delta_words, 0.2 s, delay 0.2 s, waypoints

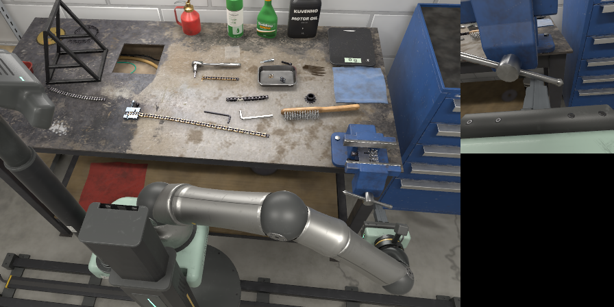R 377 966 469, 9 25 96, 100 0 -10, 0. Base. Camera 977, -4 82 57, 100 4 0

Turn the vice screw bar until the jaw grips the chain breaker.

R left 14 up 87 away 4 tipnear 1 cw 1 open 1 B500500500
